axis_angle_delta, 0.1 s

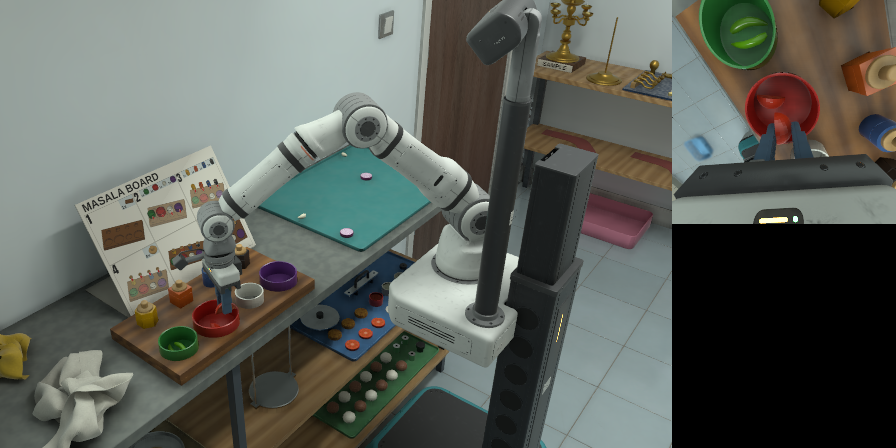R 400 512 75, 0 -1 -100, 93 -37 0, 21. Base. Camera -558 1335 1043, 52 -68 -52, -79 -61 1

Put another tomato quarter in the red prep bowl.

position: 0.0 0.1 -1.2; rotation: 1.00 0.07 -0.06 0.4; gripper: 2.0
base: 0.0 0.0 0.0
